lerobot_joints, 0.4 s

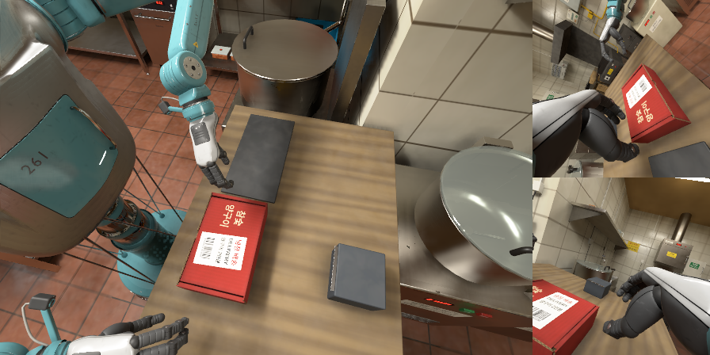R joints -10 63 -11 132 10 -24 71, 436 -230 158, 43 48 -76, 87 2 50, 50, tips 15 14 125, 22 80 126, 4 79 125. L joints 107 44 -116 127 49 -39 27, 437 85 175, 34 7 -94, -33 94 -5, 50, tips 15 -14 124, 21 -79 125, 4 -79 125. Torso joints 363. Camera 605 -188 649, -12 50 -85, 97 23 -1
{"right_j1.pos": -9.9, "right_j2.pos": 63.0, "right_j3.pos": -10.7, "right_j4.pos": 132.4, "right_j5.pos": 10.5, "right_j6.pos": -24.2, "right_j7.pos": 70.7, "right_grip.pos": 52, "right_thumb_x.pos": 15.3, "right_thumb_y.pos": 14.4, "right_thumb_z.pos": 124.8, "right_index_x.pos": 21.5, "right_index_y.pos": 79.5, "right_index_z.pos": 125.5, "right_middle_x.pos": 4.1, "right_middle_y.pos": 79.1, "right_middle_z.pos": 125.4, "left_j1.pos": 106.9, "left_j2.pos": 43.9, "left_j3.pos": -115.5, "left_j4.pos": 126.8, "left_j5.pos": 48.8, "left_j6.pos": -38.9, "left_j7.pos": 27.4, "left_grip.pos": 52, "left_thumb_x.pos": 15.2, "left_thumb_y.pos": -14.2, "left_thumb_z.pos": 124.4, "left_index_x.pos": 20.8, "left_index_y.pos": -79.1, "left_index_z.pos": 125.5, "left_middle_x.pos": 4.3, "left_middle_y.pos": -79.3, "left_middle_z.pos": 125.1, "t1.pos": 362.9}

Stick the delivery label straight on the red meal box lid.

{"right_j1.pos": -10.1, "right_j2.pos": 64.0, "right_j3.pos": -10.0, "right_j4.pos": 131.9, "right_j5.pos": 11.2, "right_j6.pos": -23.6, "right_j7.pos": 70.9, "right_grip.pos": 52, "right_thumb_x.pos": 15.4, "right_thumb_y.pos": 14.5, "right_thumb_z.pos": 124.9, "right_index_x.pos": 21.5, "right_index_y.pos": 79.6, "right_index_z.pos": 125.5, "right_middle_x.pos": 4.1, "right_middle_y.pos": 80.0, "right_middle_z.pos": 125.5, "left_j1.pos": 108.0, "left_j2.pos": 45.7, "left_j3.pos": -116.4, "left_j4.pos": 127.0, "left_j5.pos": 50.6, "left_j6.pos": -38.0, "left_j7.pos": 25.1, "left_grip.pos": 52, "left_thumb_x.pos": 15.7, "left_thumb_y.pos": -14.0, "left_thumb_z.pos": 124.4, "left_index_x.pos": 21.2, "left_index_y.pos": -79.4, "left_index_z.pos": 125.5, "left_middle_x.pos": 4.3, "left_middle_y.pos": -79.4, "left_middle_z.pos": 125.0, "t1.pos": 362.9}
